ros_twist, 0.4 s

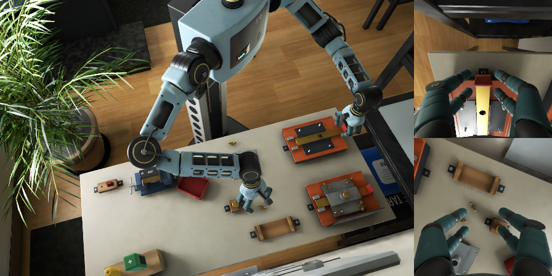R 411 -343 122, 27 -9 -96, -26 -96 2, 53, tips 19 -35 130, 19 34 131, -19 35 131, -19 -35 131. L 521 148 61, 0 0 -100, 80 -59 0, 38, tips 19 27 131, 19 -27 131, -19 -27 131, -19 27 131. Base. Camera 483 -593 1138, -32 30 -90, 78 63 -7

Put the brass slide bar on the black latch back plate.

right_twist: {linear: {x: 0.000, y: 0.000, z: 0.000}, angular: {x: 0.00, y: 0.00, z: 0.00}}
right_gripper: {position: 0.053}
right_thumb: {thumb_x: 0.000, thumb_y: 0.000, thumb_z: 0.000}
right_index: {index_x: 0.000, index_y: 0.000, index_z: 0.000}
right_middle: {middle_x: 0.000, middle_y: 0.000, middle_z: 0.000}
right_ring: {ring_x: 0.000, ring_y: 0.000, ring_z: 0.000}
left_twist: {linear: {x: 0.000, y: 0.000, z: 0.000}, angular: {x: 0.00, y: 0.00, z: 0.00}}
left_gripper: {position: 0.020}
left_thumb: {thumb_x: 0.000, thumb_y: -0.022, thumb_z: -0.003}
left_index: {index_x: 0.000, index_y: 0.025, index_z: -0.003}
left_middle: {middle_x: 0.000, middle_y: 0.024, middle_z: -0.002}
left_ring: {ring_x: 0.000, ring_y: -0.025, ring_z: -0.003}
cmd_vel: {linear: {x: 0.000, y: 0.000}, angular: {z: 0.000}}
